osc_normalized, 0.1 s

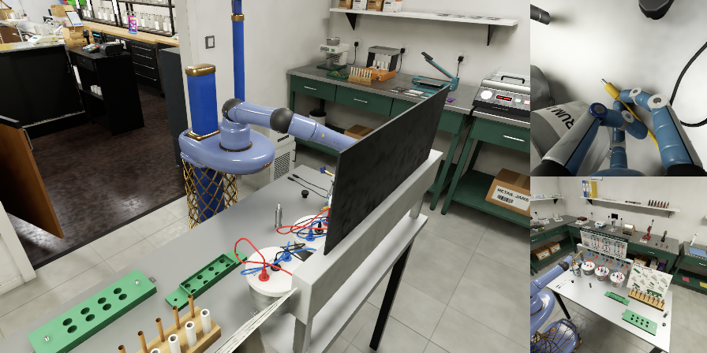R 590 2 14, -12 -52 -84, 19 82 -54, 17, tips 0 28 102, 9 5 144, -9 6 144. Base. Camera 1105 -984 794, -56 65 -51, 75 66 2

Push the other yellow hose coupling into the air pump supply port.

[0.000, 0.000, 0.000, 0.000, 0.000, 0.000, 0.99, 0.000, 0.001, 0.006, 0.010, 0.010, 0.008, -0.012, 0.008, 0.007, 0.000, 0.000, 0.000]
